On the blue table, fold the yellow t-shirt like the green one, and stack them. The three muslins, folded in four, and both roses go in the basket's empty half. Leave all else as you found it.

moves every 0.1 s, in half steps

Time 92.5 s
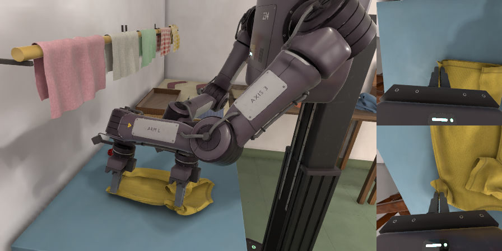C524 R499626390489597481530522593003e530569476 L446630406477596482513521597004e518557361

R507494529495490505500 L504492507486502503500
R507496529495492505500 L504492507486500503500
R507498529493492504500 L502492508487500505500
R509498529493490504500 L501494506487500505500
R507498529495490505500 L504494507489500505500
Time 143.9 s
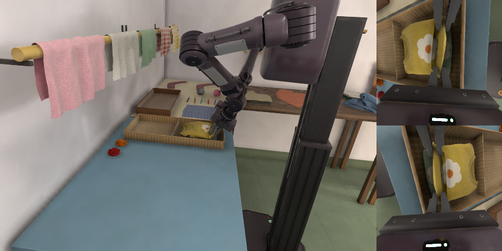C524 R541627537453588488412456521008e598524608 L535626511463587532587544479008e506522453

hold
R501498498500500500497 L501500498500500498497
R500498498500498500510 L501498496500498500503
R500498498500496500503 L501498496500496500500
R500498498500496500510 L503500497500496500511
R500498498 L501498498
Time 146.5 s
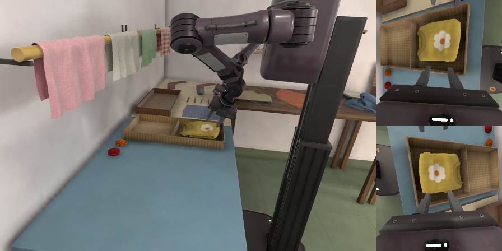C524 R539607542459588476409461515044e610510611 L532607501469588536591538484044e499509433

R494486508 L493486487
R497490505498498499500 L493490489502500500500
R498492500 L498492492
R500496500 L499496494502500500500
hold
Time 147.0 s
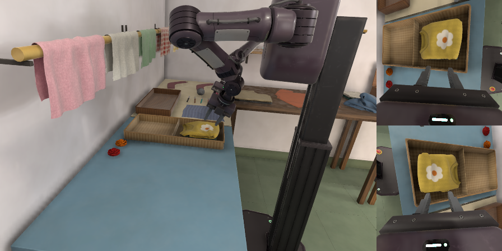C524 R537605544460588474408463515044e612508611 L530605499470588538591538485044e498506428

hold
L502498500
R500498498 L500498498500500500503
R486494501501500504500 L485494497500500502500
R468490504499500506503 L468490495501500506500
R448484506500500510500 L447484492502500510500
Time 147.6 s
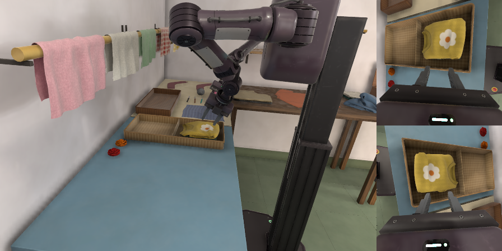C524 R534604545458587474409461515044e611509611 L526604499468587538591540485047e498504426

R434478510501500512504 L430480492503500512500
R431478513501500514500e469502501 L426478491503500514500e505480445
R429478513501498514500 L428478493505500513500e511498434
R429476513503498514500 L428478493505500513503e514510429
R437478511503500514500 L432478492503502514500e514508439
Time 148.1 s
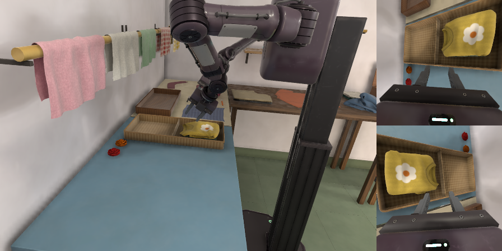C524 R514598548448581474415450513048e603510612 L506598497459581541585550486047e501501410

R462486505 L457486494e517524451
R490494500 Le518550455
Le521560460
Le522558462
Le525558467
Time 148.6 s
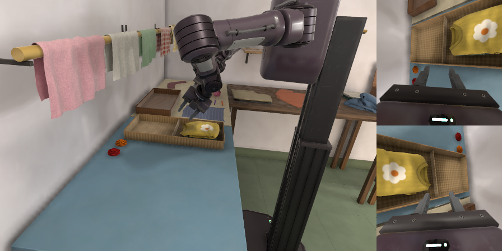C524 R509596549445580475417446513048e601510612 L501596497456580542583553486050e506513398

Le528556471
Le529554475
Le530550478
Le532550480
Le533548484
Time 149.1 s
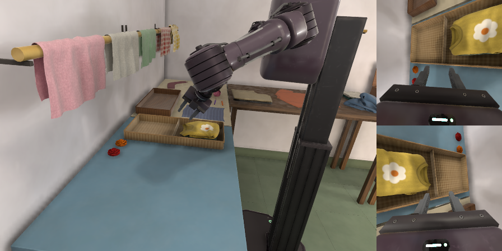C524 R509596549445580475417446513048e601510612 L501596497456580542583553486050e514527391

Le534548486
Le536546487
Le536546489
Le537544493
Le540544494
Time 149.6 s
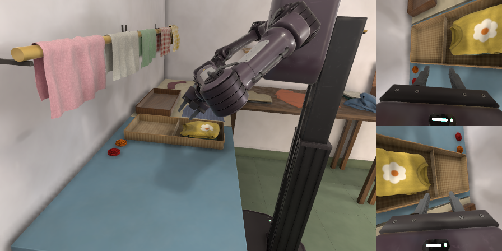C524 R509596549445580475417446513048e601510612 L501597497456580542583553486050e524540388

Le542544496
Le543544500
Le546542501
Le548542503
Le551542506
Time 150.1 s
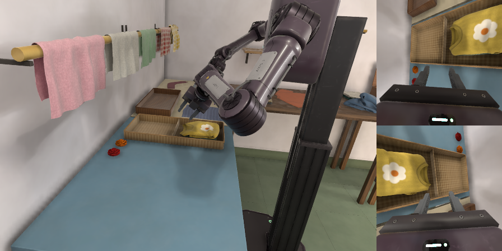C524 R509596549445580475417446513048e601510612 L501596497456580542583553486050e537552388

Le552540510
Le554538512
L500498498e555536515
Le556534517
Le556532519
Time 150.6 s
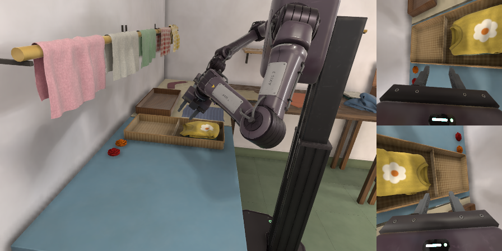C524 R509596549445580475417446513048e601510612 L501596497456580542583553486050e552562391

Le557530521
R496498499500500502503 L498498499500498502500e550524521
R474490504500500508500 L474490496502498510500e515506504
R454482507502500516500 L452482497502500516500e470486485
R456480506506502523500 L453478503504500524500e429458460
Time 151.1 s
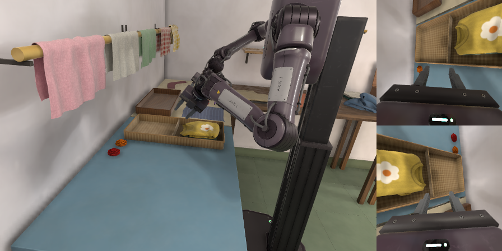C524 R504594550440576475420441513051e599511611 L495595497451576542580558487050e559565393

R468482504507502529500 L468480506505498530500e409436446
R480482501508502531500 L480482501504496532500e417440463
R484480502508504531500 L483482498504496532500
R484482504506504532500 L482482500504496534500
R480482503506502534500 L480482501504496534500
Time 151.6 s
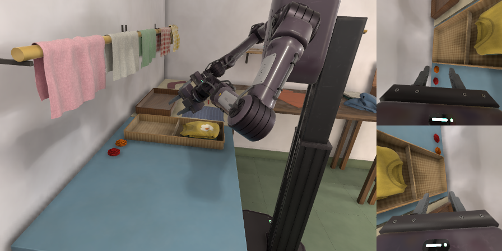C524 R497590551420558482440421511051e601513611 L488590498431557543560580491050e540553387

R478482503508504533500 L478482501504496532500
R480480501508504533500 L478480503504496532500
R482478500508504533500 L480480503504496534500
R482478502508504531500 L482480502504494534500
R482478502506504532500 L484480502504496532500
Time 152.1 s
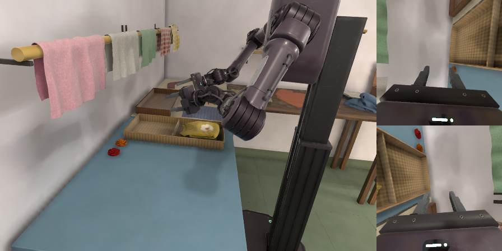C524 R491585553406532488467406505051e597521609 L482585499415532542533594495050e539558394

R482478502506504534500 L484478504504496532500
R484476500506504532500e467536483 L482476502506494532500e495514530
R484472500504506532500 L482476502508492531500e498516533
R482468500504508532500 L482472502508492531500e510522533
R484468500504510532500 L486472503507492529500e522526532
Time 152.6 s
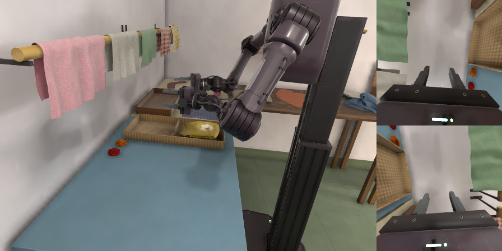C524 R485578553400503493497400502051e590531605 L477579500407503538503600501050e539562402

R484468502504510532500 L486472501509492531500e527526535
R484468502502508533500 L486472501509490531500e525524537
R484468500501508531500 L486474501507490529500e524522539
R485468499503510530500e485548464 L486474501507492529500e522520540
R486468501504510532500e494554460 L486472501508492531500e521520542
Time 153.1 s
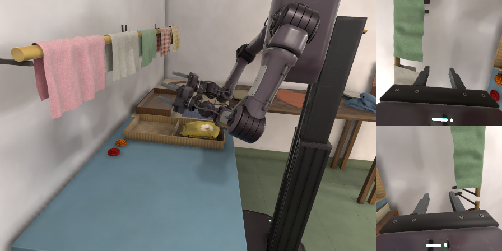C524 R480570554404474501526404499051e583542597 L472571502408474529475596507050e546569412

R488470501502508533500e492552457 L488472501509492531500e520518549
R485468499501508531500e487546454 L488474501509492531500e517514553
R485468499503510530500e486546450 L488472501508490531500e516512558
R488470501503510530500e485546446 L488472501507490529500e515510562
R490470500501508531500e490546441 L490474500507492529500e512504565
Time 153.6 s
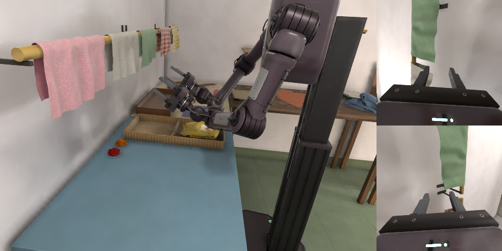C524 R476562555416446508553416493051e581555584 L468564502418446519447584511050e551573426

R492472500503506528500e492542440 L492478500506492525500e511500563
R493480498501506522500e493534444 L494482499507494521500e510500559
R496484499500506516500e492526457 L498486499506496515500e507498548
R498488499500504510500e492516469 L498490499502498510500e504496532
R500492498501502506500e496506484 L500492498501498506500e500496518
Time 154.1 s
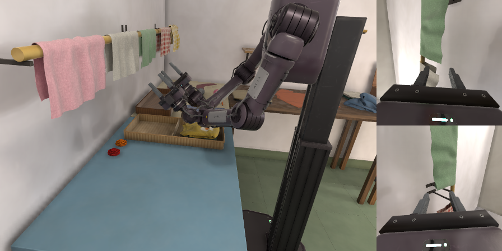C524 R474557555428431512568428489051e579563571 L466560503428431512432573512050e554572440

Le500498510
hold
hold
R498496499500500500497 L498496500
R490492500500500502500e495504489 L492492500500500502496
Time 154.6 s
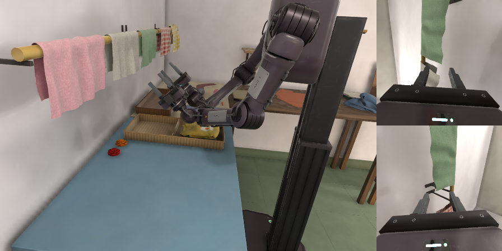C524 R474556555429430512569428489051e579563571 L466559503429431511432572511050e554572441

R484488502501500504500e493508481 L486488501501500504500e496496517
R480486503501500506500e490508476 L482486502501500506493e497494521
R479484505501500506494e488506474 L480484501501500506500e493492522
R479484505501500506492e486506475 L480484501499500506500e489492521
R479484505501500504500e486504477 L480484501499500506500
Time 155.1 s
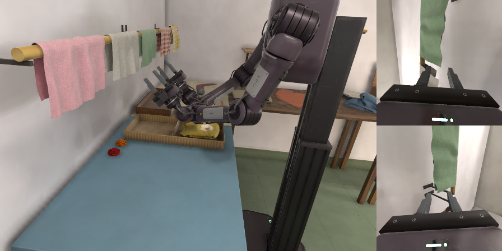C524 R468553557433427511572432488040e577565565 L460556504433427511428568512043e552571445

R480482503501500504500e489504480 L482482502
R482478502e493502487 L484478502
R484476502500500500500e497500495 L484476500500500502497
R485474499 L484476500
R485476499 L486476501
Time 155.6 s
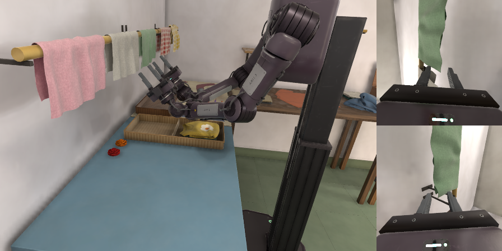C524 R462547558434426511573433488040e575566563 L455550505434425511426566512040e548569447

R490476500 L490476500
R496480499 L496478499
R500484498 L499484496
R500486498 L501488496
L501492498
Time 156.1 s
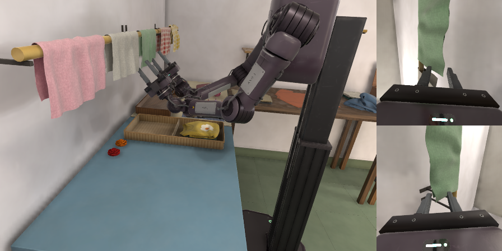C524 R460543559434426511573433488040e574564565 L453546505434425511426567512040e546569444

hold
hold
hold
R503498497500500500493 L501498498502500500493
R503496497
L503498497500500500500
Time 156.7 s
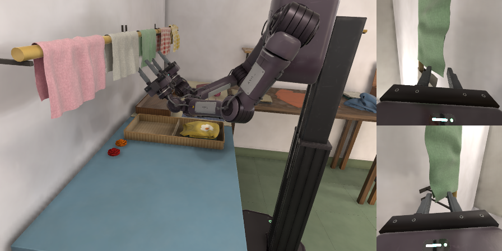C524 R460543559434426511573433488040e574564565 L453546506434426510427567512040e546569445

hold
L501498498
hold
R502498500500500500493 L501498498500500500493
L503498497
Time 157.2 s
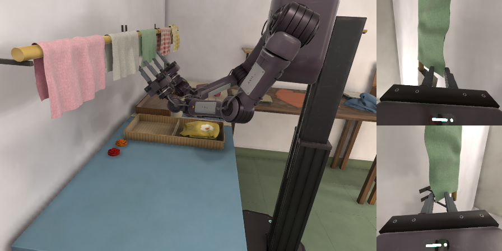C524 R460543559434426511573433488026e574564565 L453546505434426510427567512026e546569444

hold
hold
R503498497500500500493 L501498498500500500494
hold
R501496498 L501496498
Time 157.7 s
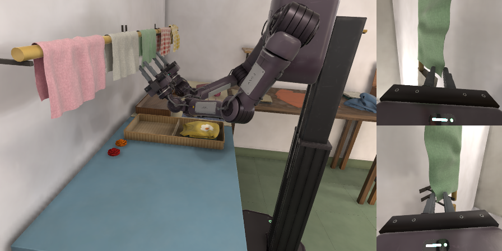C524 R460543559434426511573433488019e574564565 L453546505434426511427567512020e546569444

R501496498500500500490 L501496498500500500492
R501496498500500500490
R503498497500500502504
hold
hold
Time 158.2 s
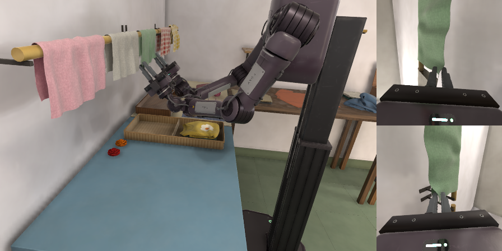C524 R460542559434425511574433488008e574564565 L453545505434426511427567512012e546569444

L503498497
R501496498500500500488 L503498497500500500494
L503498497500500500494
L501498498500500500494
hold
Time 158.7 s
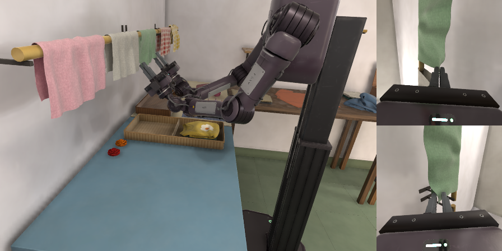C524 R460542559434425511574433488009e574564565 L453545505434426511427567512002e546569444

hold
hold
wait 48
L503496497
hold
L501498498
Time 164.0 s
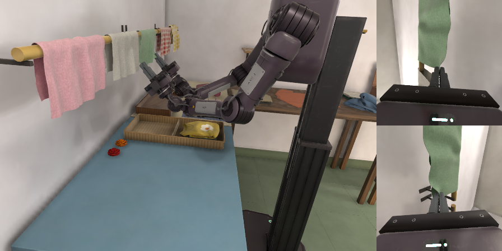C524 R460542559434425511574433488002e574564565 L453545505434426511427567512002e546569444

hold
hold
L503498497
R508500498501498494500 L507500496499502496500
R514504499499498488500 L511504495498502490500
R520510497500498484500 L519506493496502484500
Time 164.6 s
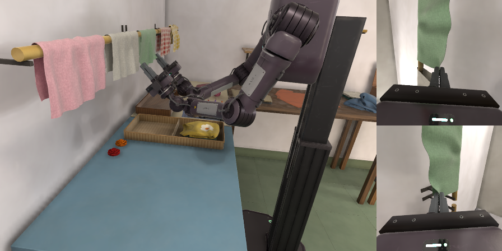C524 R461543559430430511569429489002e577564569 L454546505430430512431571512002e547570440

R524514496499498480500 L525510492495502479500
R526516496498496476500 L525510492494502477500
R525516494498496476500 L525510492494502477500
R523512494498498476500 L525510494494502477500
R523510494498498476500 L523508494494502477500
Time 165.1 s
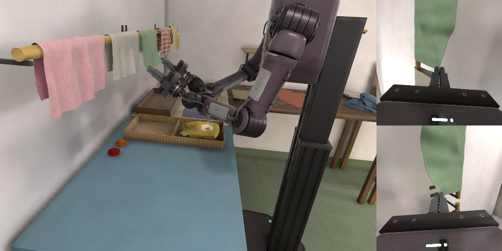C524 R468548558415448510552415492002e589560581 L461549504416448517449585509002e552573427

R523508494498496476500 L522506490496502476500
R525508494498496476500 L525506492496500476500
R525508494496498476500 L525506492496500476500
R525510494496498476500 L523506492496500476500
R525508494498496476500 L523506492496500476500
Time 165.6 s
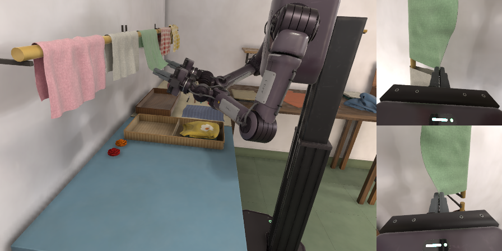C524 R474551557405469508531405496002e599554590 L467551502407469519470595505002e558574420

R523510494498496476500 L525506492496500476500
R523510494496498476500 L525508492496500476500
R525510494496498476500 L524508490496500476500
R523508492496498476500 L522508490496502476500
R521508493496498476500 L518508491496502476500
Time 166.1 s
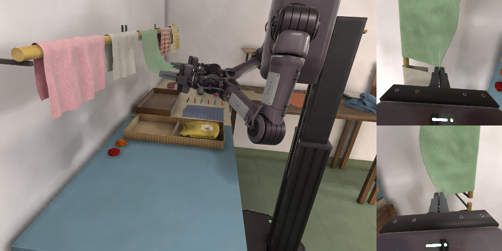C524 R481554556401492507508400499002e606546597 L473554500403493521493600501002e563574417

R519508493496498474500 L517508492496502476500e506500499
R517508494496496474500 L517508494496504476500
R515508494496496476500 L517508492499504478500
R515508494496498476500 L517510492498502476500
R517508492496498476500 L517508492496502476500
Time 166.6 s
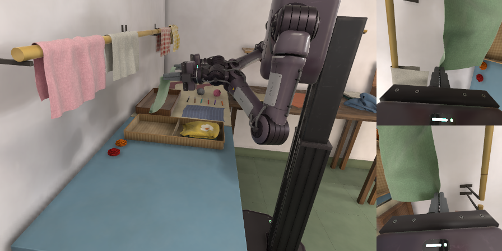C524 R485557555401515504485401503002e609536603 L477557499404516524516599498002e566575418

R519508493496496476500 L517508494498502476500
R519508493496496476500 L517510492498502476500
R519508493496498476500 L517508494496504476500
R518508491496498474500 L518508491496504476500
R517508492496498474500 L517508492498502476500
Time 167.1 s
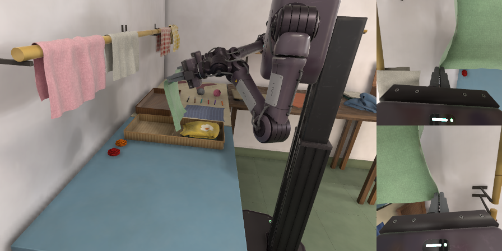C524 R490559554407538501463407506002e611526607 L482559498411538526538592495002e570575423

R517508494497496478500 L515508492499502480500e495502532
R516508496498498482500 L513506493498502484500e485500524
R511504495499498486500 L511504495499502488500e482498519
R509502496500498490500 L509502496500500490500e482498512
hold
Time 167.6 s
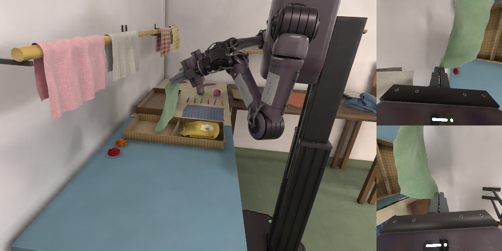C524 R492561553413549499451413507002e610521609 L484561497417549526549587493002e567576429

hold
hold
hold
hold
L501498498
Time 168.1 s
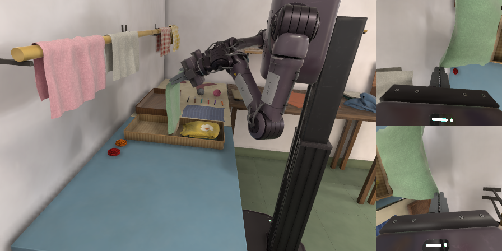C524 R493561553413550498450413507002e610521609 L484561497417550526550587493002e567575429

hold
hold
hold
hold
hold
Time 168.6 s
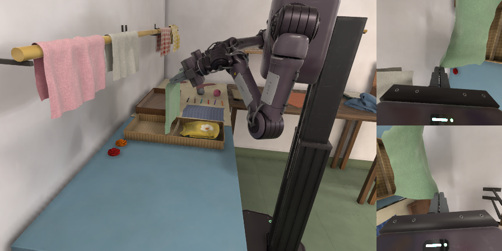C524 R493561553413550498450413507002e610521609 L484561497417550526550587493002e567575429

hold
hold
hold
hold
hold
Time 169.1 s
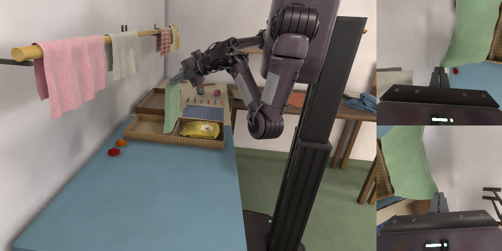C524 R493561553413550498450413507002e610521609 L484561497417550526550587493002e567575429

hold
hold
hold
hold
hold
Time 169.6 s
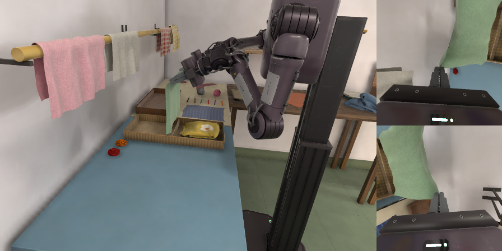C524 R493561553413550498450413507002e610521609 L484561497417550526550587493002e567575429

hold
hold
hold
hold
hold
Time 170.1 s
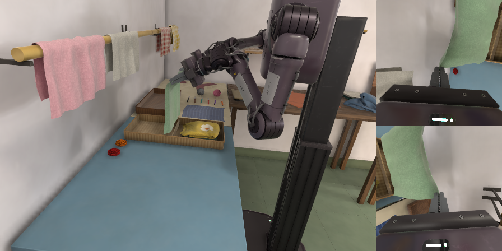C524 R493561553413550498450413507002e610521609 L484561497417550526550587493002e567575429

hold
hold
hold
hold
hold
